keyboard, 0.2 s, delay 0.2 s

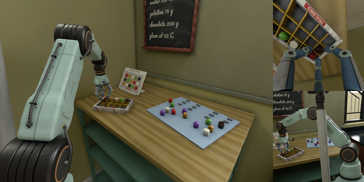R -230 383 846, 0 100 1, -100 0 5, 38, tips 0 -27 147, 23 13 147, -23 13 147. Base. Camera 454, -1 39 92, 100 3 0

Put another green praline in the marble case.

> d44 r7 s19
